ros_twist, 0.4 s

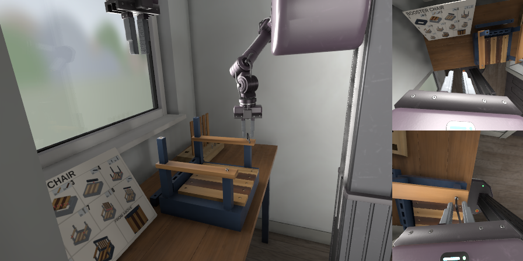R 259 -237 238, 0 0 -100, -98 -20 0, 21. L 402 238 584, 0 0 -100, -24 -97 0, 20. Base. Camera 61 694 546, 41 -87 -29, -91 -41 -7

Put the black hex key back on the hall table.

right_twist: {linear: {x: 0.005, y: -0.013, z: -0.001}, angular: {x: 0.00, y: 0.01, z: 0.36}}
right_gripper: {position: 0.021}
left_twist: {linear: {x: 0.000, y: 0.000, z: 0.000}, angular: {x: 0.00, y: 0.00, z: 0.00}}
left_gripper: {position: 0.020}
cmd_vel: {linear: {x: 0.000, y: 0.000}, angular: {z: 0.000}}
